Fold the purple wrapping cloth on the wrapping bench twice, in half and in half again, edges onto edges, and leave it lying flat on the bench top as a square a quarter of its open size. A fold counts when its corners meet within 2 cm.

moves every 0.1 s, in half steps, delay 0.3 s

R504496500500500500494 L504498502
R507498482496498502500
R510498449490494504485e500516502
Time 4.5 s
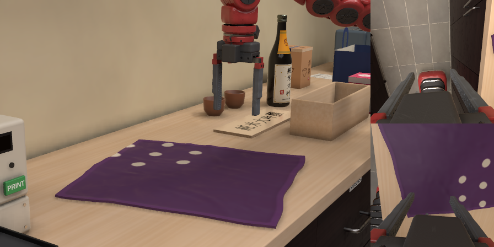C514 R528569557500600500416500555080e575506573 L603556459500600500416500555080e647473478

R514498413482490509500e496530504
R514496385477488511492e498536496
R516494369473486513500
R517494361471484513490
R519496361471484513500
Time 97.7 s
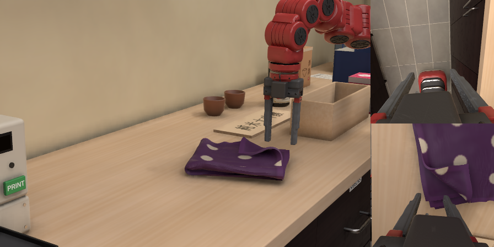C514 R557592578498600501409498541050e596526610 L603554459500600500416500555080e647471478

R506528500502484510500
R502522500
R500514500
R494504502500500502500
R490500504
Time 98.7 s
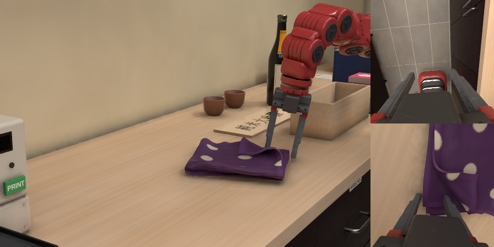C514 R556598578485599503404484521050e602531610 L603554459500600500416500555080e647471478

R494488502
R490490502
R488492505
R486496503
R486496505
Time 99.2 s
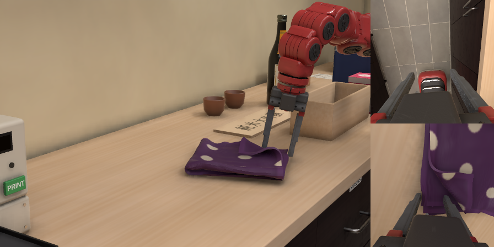C514 R554597578485599503404484521050e601531610 L603554459500600500416500555080e647471478

hold
R498498504500500500500
R502498502
hold
hold
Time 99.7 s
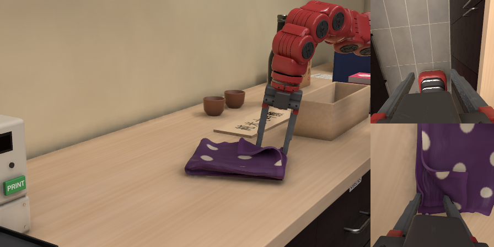C514 R551596579485599503404484521050e599530609 L603554459500600500416500555080e647471478

R504500500500500496490
R504500500500498492490
R504500500498498490490
R504500500498498490490
R504500500498500490490
R504500500498500490490
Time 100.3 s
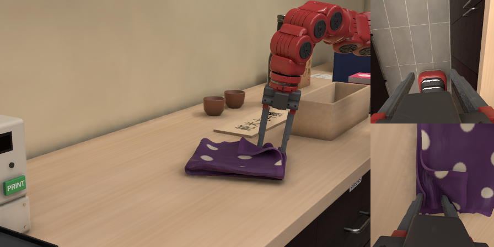C514 R551597579488599503403488521040e597530608 L603554459500600500416500555080e647471478

R504498500500502492490
R502498500500500494490
hold
R500496498500500498490
R502496500500500500490
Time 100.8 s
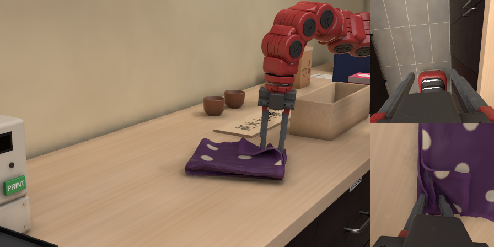C514 R552598578496600501402495521023e594530607 L603554459500600500416500555080e647471478

R502496500500500500490
R504498502500500500494
R504498502500500500495
R504498502500500500495
hold
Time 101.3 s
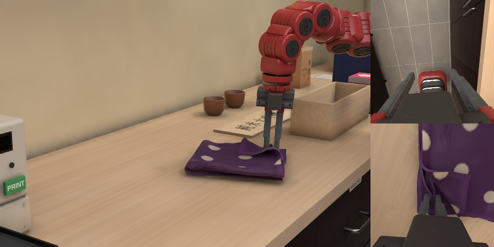C514 R551597578497600501402497521011e594530606 L603554459500600500416500555080e647471478

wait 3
R500482502
R500466504
R498452508
R501452514500498500500
R495458520500494500500
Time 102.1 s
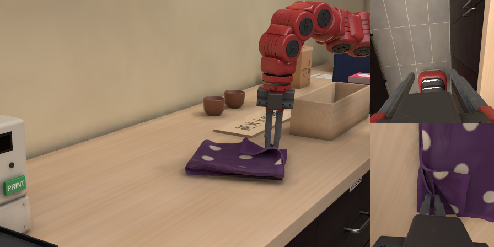C514 R551596578497600501402497521007e593529607 L603554459500600500416500555080e647471478

R489468529500490500500
R487490531500490500500
R489512529500490500500
R495534518500492500500
R498542508
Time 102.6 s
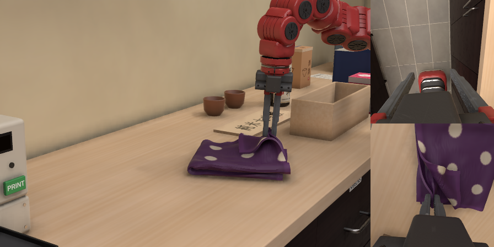C514 R550587582496600501401496517007e592524611 L603554459500600500416500555080e647471478

R504540500
R506532498
R504518500
hold
hold
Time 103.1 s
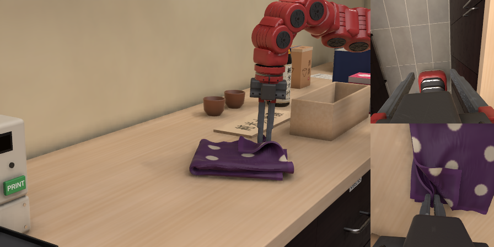C514 R548595585497600501401497512007e593528610 L603554459500600500416500555080e647471478

hold
hold
hold
R504500498
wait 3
R502496500500500500507
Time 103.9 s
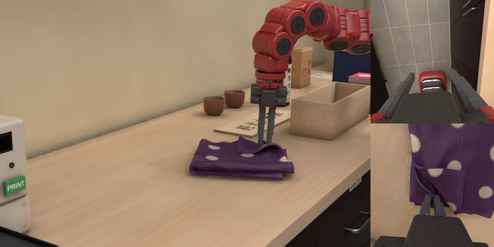C514 R548597585497600501401497512007e594529610 L603554459500600500416500555080e647471478

R504496500500500500522
R508498500500500498500
R514498499500500498529
R518498499
R520498499498500498516
R522500499
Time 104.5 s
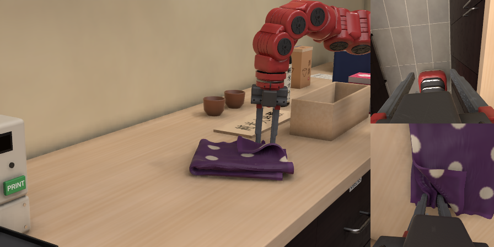C514 R549597585497600501401497512035e594529610 L603554459500600500416500555080e647471478

R522498499498500498515
R522498497
R518496497
R518498497500500498500
R516496499
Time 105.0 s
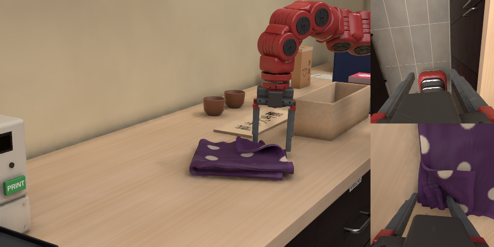C514 R554598584499600500401499513073e596530612 L603554459500600500416500555080e647471478

R512488499
R506478502
R504462502
R502454502
R502464500
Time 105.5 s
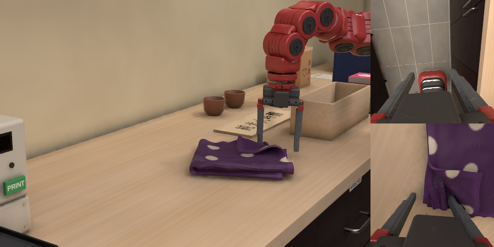C514 R556597584499600500401500512073e597530612 L603554459500600500416500555080e647471478

R502482500
hold
hold
hold
R490496506500500494460
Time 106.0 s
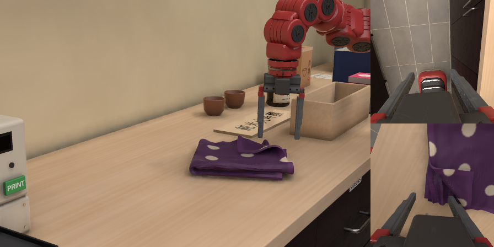C514 R556590584499600500401499512073e596527613 L603554459500600500416500555080e647471478

R477496511500500490460
R463494514499500486460
R461496514499500486460
R461500514499498488460
R465506514500498490467
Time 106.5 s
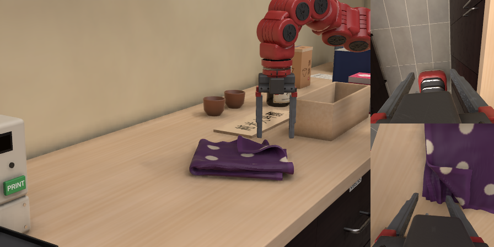C514 R553590586505600499401505513047e591526611 L603554459500600500416500555080e647471478

R469512512
R478518509500500498500
R490522504
R498522502
R502522502
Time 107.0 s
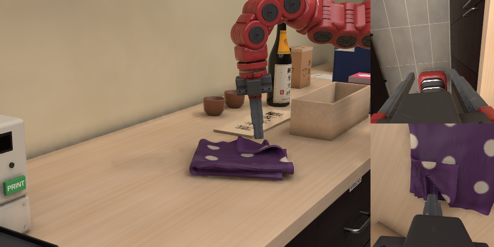C514 R544593588513599498402513512000e583524604 L603554459500600500416500555080e647471478

R502522502
R502518500
R502512500
R508506500
R516500499500500502515
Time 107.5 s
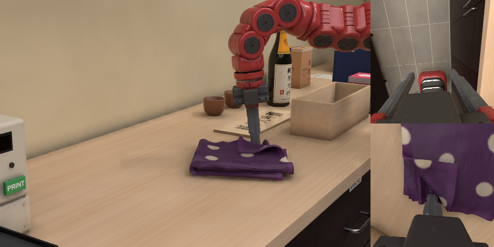C514 R544598589513599498402513512000e583527603 L603554459500600500416500555080e647471478

R522500499500500506500
R526500499500500508531
R526500499500500510500
R526500497500500508523
R526504497
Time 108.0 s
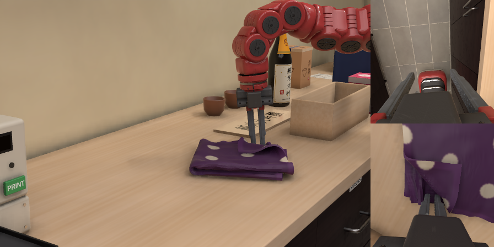C514 R547599588510600499401510512023e586528606 L603554459500600500416500555080e647471478

R524504499500500502518
R518502499500500502500
hold
hold
R506498500
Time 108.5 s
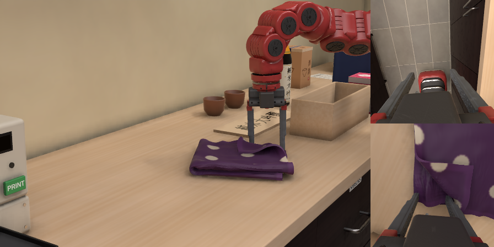C514 R551599588505600500401505512062e592530610 L603554459500600500416500555080e647471478

R510476500500496498500e498484506
R510454500500490500500e497472512
R508442500500480502500e497466514
R502446498498470504500
R498458490498462504500
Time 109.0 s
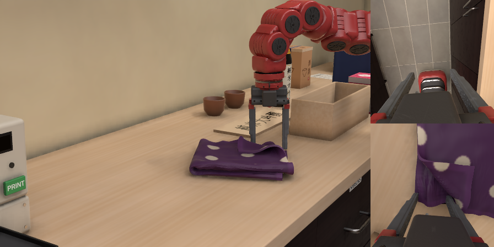C514 R552595588504600500401504509062e592528611 L603554459500600500416500555080e647471478

R493466480498460504500
R494474468500460504500
R494478462500462502500
R496482458500460500500
R494484456500460500500
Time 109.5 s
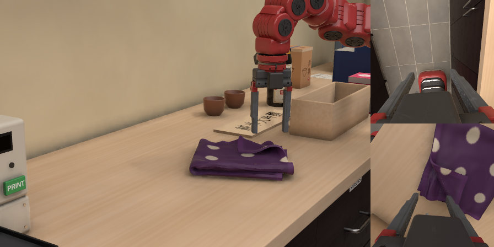C514 R551586584501600500402501482062e591523612 L603554459500600500416500555080e647471478

R494484454500460500500
R494486454500464500500
R496488468498476500500
R499492484498488502500
hold
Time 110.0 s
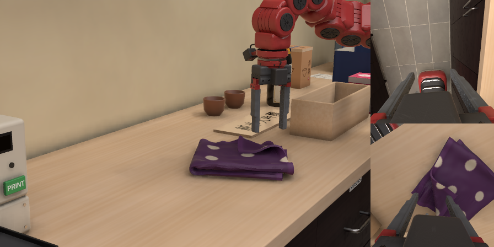C514 R549583574501600500412501453062e587521604 L603554459500600500416500555080e647471478

hold
R490504490504488500460
R477510479508474500460
R469516469510464498460
R469518471512462495460
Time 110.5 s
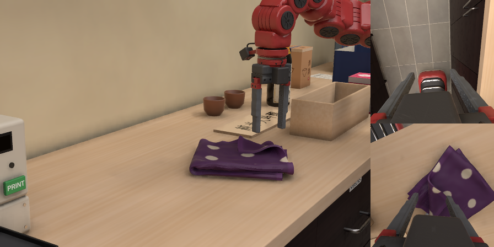C514 R548583572500600500415500447062e586521602 L603553459500600500416500555080e647471478

R473526477512464491460
R481532483511468487500
R490540490509476488500
R498544494508482490500
R504544500506490494500
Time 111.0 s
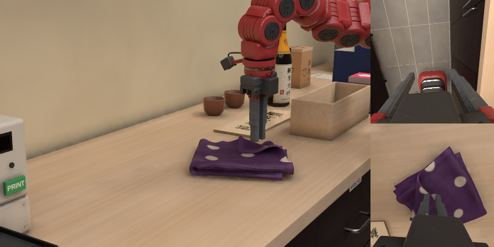C514 R541588566505600508433510426000e580521585 L603554459500600500416500555080e647471479

R504534502
R502522502
R502512502
R506504508498500504500
R511502514496500504516
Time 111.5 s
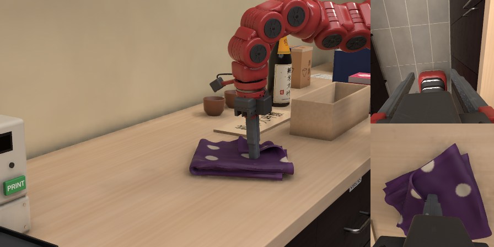C514 R540597565510599512440516421000e579525576 L603554459500600500416500555080e647471478

R513500519492500506500
R517502521490500506531
R519502519490502506500
R519502517490500506519
R519502519
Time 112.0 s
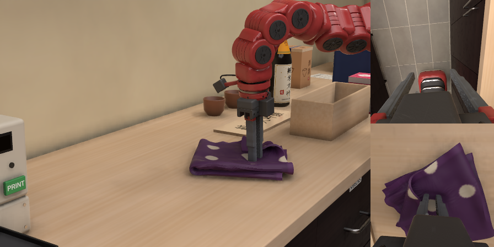C514 R542598568506599509440511421029e582526584 L603554459500600500416500555080e647471479

R517502517494500502518
R517502519e511500529
R515502517496502500519e509496528
R513502513
R508502506500500500500
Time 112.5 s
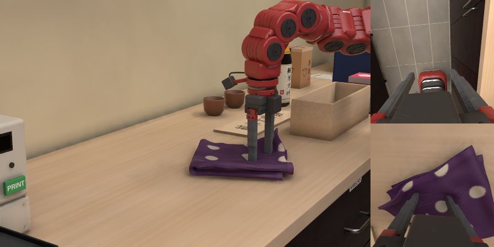C514 R545598571502600504440504420063e585528594 L603554459500600500416500555080e647471478

hold
R504502504
hold
R506498506
R515484515
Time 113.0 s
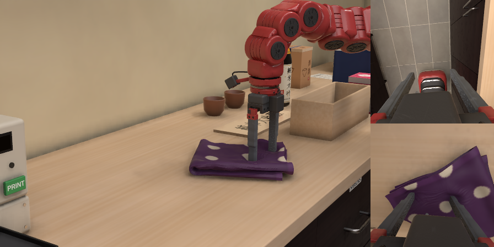C514 R546598573502600503440504420079e587527597 L603554459500600500416500555080e647471479

R523466525498500498500
R527440529494498500500
R531424523488494503497
R536424506488486507500
R541434488490478510500e526482541
R545446472495472514503e527488525
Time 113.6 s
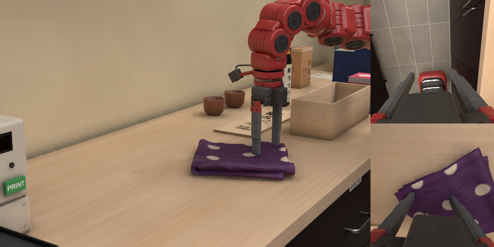C514 R549591576501600501440502420080e589523606 L603554459501600500416500555080e647471478

R544454466495468516500
R545464468497470516500
R539470474497474514500
R525480483498482508500
R514488491
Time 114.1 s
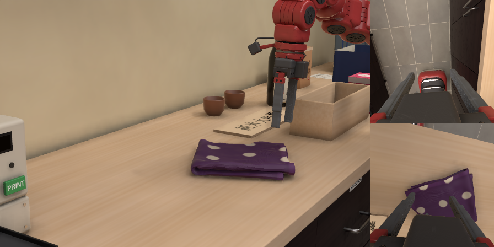C514 R558578572491599495457492410080e596519613 L603554459501600500416500555080e647471478

R504494498498498500500
hold
R502498502
hold
hold
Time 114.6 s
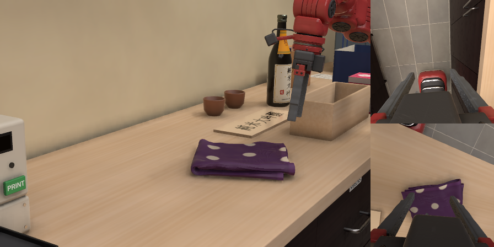C514 R562575569486599493467488406080e598518614 L603554459500600500416500555080e647471479

hold
R479500489502496500495
R457502476506492500488
R432504461508488502500
R420506456510486502482
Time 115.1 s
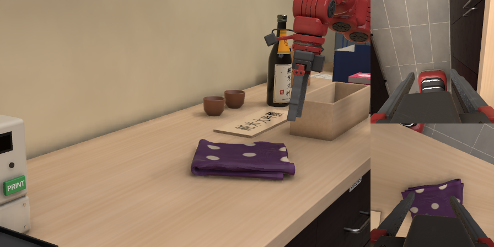C514 R561575569487599493467488406080e597518614 L603554459500600500416500555080e647471478

R414508452510486502500
R414510452510486504494
R412512452510486504500
R414514452510488506500
R422522456508490504500
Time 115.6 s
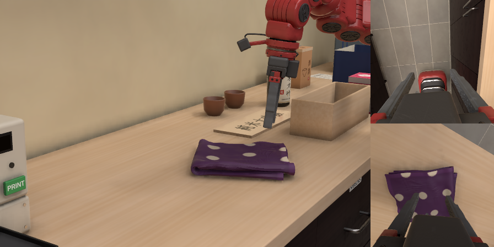C514 R543578559488599498477495403053e585517596 L603554459500600500416500555080e647471479

R432528459
R446532469504496504500
R461528476
R479518489
hold
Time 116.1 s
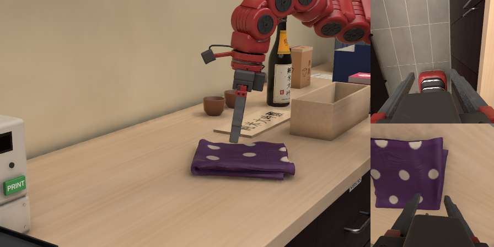C514 R525583549488599501484499401053e578517571 L603554459500600500416500555080e647471479

hold
hold
R502498500
R502498500500500500500
hold
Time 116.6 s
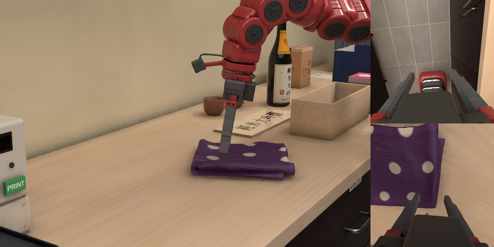C514 R522586548486599502484500401053e577518566 L603554459500600500416500555080e647471479

R504496500
hold
hold
R504496502
hold
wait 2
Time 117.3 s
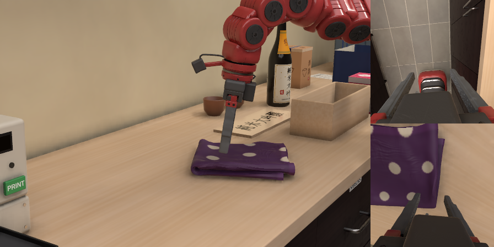C514 R522586548486599502484500401053e577518566 L603554459500600500416500555080e647471479

R504510502
R504526502
R504538502
R502538500
R502534500
R504526502
R504514502
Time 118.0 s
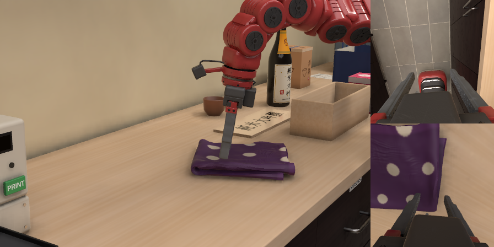C514 R522591548486599502484500401053e578521565 L603554459500600500416500555080e647471479

hold
hold
R502496500498500500495
hold
hold
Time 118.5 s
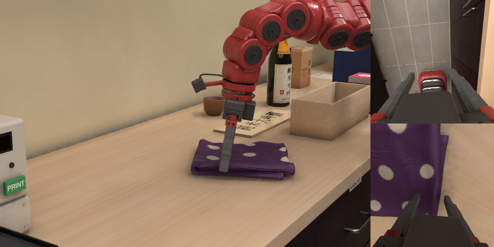C514 R522596548487599503484500401053e578523564 L603554459500600500416500555080e647471479

hold
R502496502500500502485
hold
R500496500500500500481
R502496500500500500500
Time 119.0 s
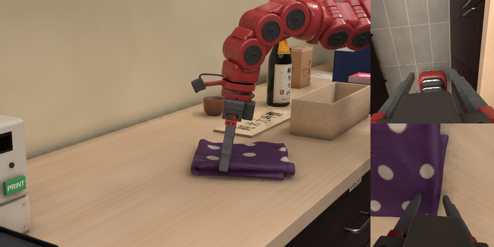C514 R522596548487599502484500401042e578523565 L603554459500600500416500555080e647471479

R502496500500500500490
R504498502500500500492
R502498500500500500495
hold
R504496500
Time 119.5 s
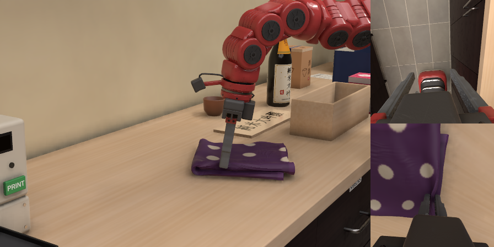C514 R522596548486599502484500401009e578522565 L603554459500600500416500555080e647471479

R504496502
R502496502
hold
hold
hold
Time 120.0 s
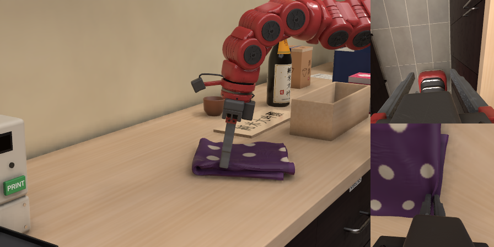C514 R522596548487599502484500401006e578522564 L603554459500600500416500555080e647471479

R502484500
R500470502
R492462502
R484470505
R478490505
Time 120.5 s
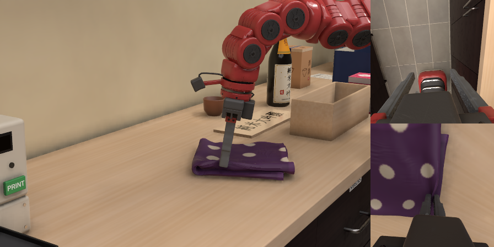C514 R522594548486599502484500401006e577521565 L603554459500600500416500555080e647471479

R478508503
R486522501
R496526500
R502516502
R504506500
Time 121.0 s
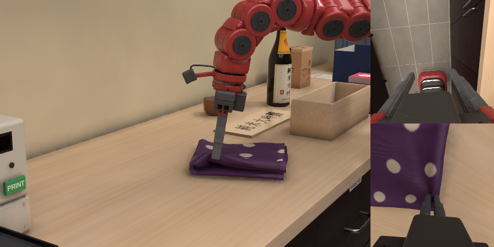C514 R517593548487599502484500401006e574518560 L603554459500600500416500555080e647471479

hold
hold
hold
hold
hold
R502498502
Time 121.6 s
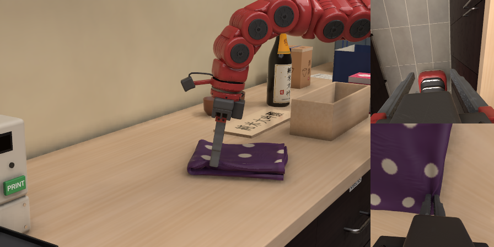C514 R517595548487599502484500401006e574519560 L603554459500600500416500555080e647471479

hold
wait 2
R502496502500500502534
R502494500
R502492500
R504490500
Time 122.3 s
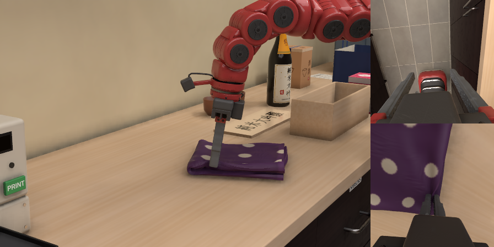C514 R517596549486599502484500401013e574519560 L603554459500600500416500555080e647471479

R504486502
R504480502500500500506
R504460502496500498500
R510440506494500498509e501474520
R527428517492502502500e515480555
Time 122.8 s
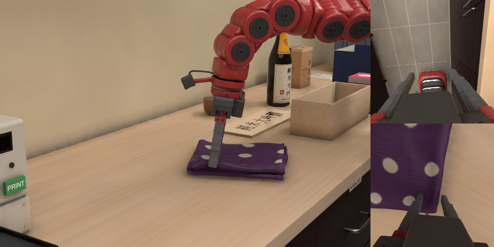C514 R516594549486599502484500401046e574519561 L603554459500600500416500555080e647471479

R545430526492504504507e528490593
R566440535494504506500e534494619
R574452536494502506500e534492623
R580462538496502506507e538490614
R584466540494504504500e537492606
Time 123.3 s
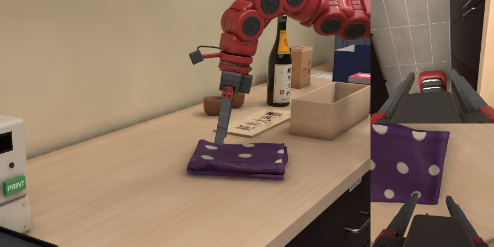C514 R522580552483598498483494402062e578515577 L603554459501600500416500555080e647471479

R588468540494504504506e541498602
R590468542494504504500e542512588
R586468544494504506505e546518576
R576468538494504506500e543514562 Le500508498
R564472533496504506500e541498552
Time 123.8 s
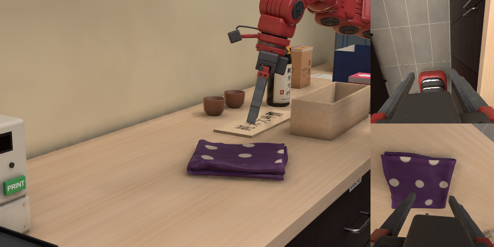C514 R541572561477597495481491402075e588514602 L603554459501600500416500555080e647471478

R541482520e524490533
R521492511 L504498500
hold
hold
hold
